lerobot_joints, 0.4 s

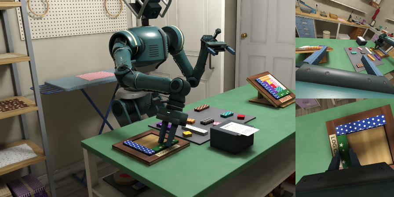R joints 64 45 -54 48 -140 92 96, 549 -555 34, -6 -43 -90, -99 14 0, 28. L joints 14 20 11 144 -125 83 -2, 429 178 260, 78 -56 -28, -58 -82 5, 110. Torso joints 390. Base. Camera 1146 -1352 481, -62 74 -27, 78 63 -5
{"right_j1.pos": 63.7, "right_j2.pos": 44.7, "right_j3.pos": -54.4, "right_j4.pos": 48.3, "right_j5.pos": -140.3, "right_j6.pos": 92.1, "right_j7.pos": 95.5, "right_grip.pos": 26, "left_j1.pos": 14.4, "left_j2.pos": 20.0, "left_j3.pos": 11.2, "left_j4.pos": 143.8, "left_j5.pos": -125.4, "left_j6.pos": 83.1, "left_j7.pos": -1.7, "left_grip.pos": 100, "t1.pos": 390.0, "forward.pos": 0.0, "left.pos": 0.0, "turn_left.pos": 0.0}

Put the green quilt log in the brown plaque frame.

{"right_j1.pos": 63.6, "right_j2.pos": 44.8, "right_j3.pos": -54.4, "right_j4.pos": 48.4, "right_j5.pos": -140.2, "right_j6.pos": 92.0, "right_j7.pos": 95.5, "right_grip.pos": 37, "left_j1.pos": 14.4, "left_j2.pos": 20.0, "left_j3.pos": 11.2, "left_j4.pos": 143.8, "left_j5.pos": -125.4, "left_j6.pos": 83.1, "left_j7.pos": -1.7, "left_grip.pos": 100, "t1.pos": 390.0, "forward.pos": -0.1, "left.pos": -0.1, "turn_left.pos": 0.0}
